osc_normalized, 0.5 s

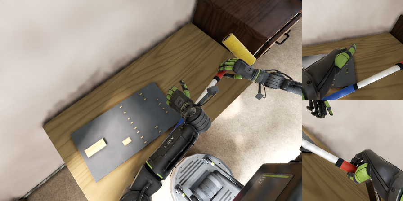R 490 -357 956, 66 20 -72, 67 29 69, 24, tips 15 26 124, 21 66 125, 5 66 124, -12 65 122, -27 64 109. L 498 -79 1024, -2 -52 -86, -99 -11 9, 0, tips 64 -96 80, 23 -81 105, 5 -84 111, -14 -79 106, -31 -69 91. Base. Camera 387 213 1668, 29 -25 -92, -66 -76 0

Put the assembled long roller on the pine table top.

[-0.104, -0.064, -0.251, 0.050, 0.351, -0.100, 0.80, 0.000, 0.000, 0.000, 0.000, 0.000, 0.000, 0.000, 0.000, 0.000, 0.000, 0.000, 0.000, 0.000, 0.000, 0.000, -0.004, 0.009, 0.008, 0.000, 0.000, 0.000, 1.00, 0.000, 0.000, 0.000, 0.000, 0.000, 0.000, 0.000, 0.000, 0.000, 0.000, 0.000, 0.000, 0.000, 0.000, 0.000, 0.000, 0.000, 0.000]
